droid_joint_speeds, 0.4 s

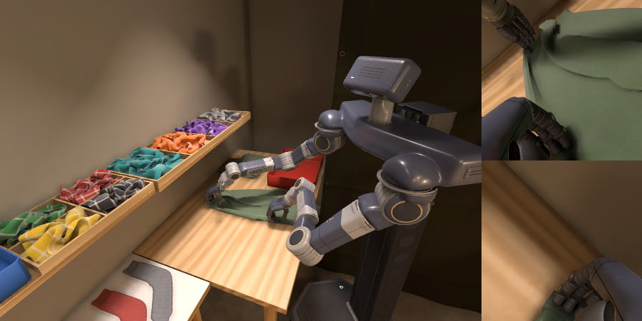R joints 56 51 -74 73 26 -61 39, 596 -372 19, 0 0 -100, 92 -38 0, 28, tips 15 24 124, 21 66 126, 4 67 125, -12 63 122, -27 67 109. L joints -22 49 -85 86 13 -83 78, 295 -212 18, 0 0 -100, -87 49 0, 22, tips 15 -26 124, 21 -63 126, 4 -64 125, -13 -65 122, -28 -67 109. Torso joints 561. Base. Camera 525 676 801, -7 -89 -46, -99 11 -6

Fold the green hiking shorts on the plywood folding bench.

[0.04, -0.03, -0.02, 0.06, -0.03, -0.02, 0.01, 0.86, 0.000, 0.012, 0.000, 0.000, -0.018, -0.001, 0.000, -0.013, 0.001, 0.000, -0.015, 0.001, 0.000, -0.016, 0.000, -0.02, 0.02, 0.03, -0.05, 0.02, 0.03, -0.02, 0.96, 0.000, -0.016, -0.002, 0.000, 0.016, 0.000, 0.000, 0.017, -0.003, 0.000, 0.020, 0.000, 0.000, 0.016, 0.000, 0.000, 0.000, 0.000, 0.000]
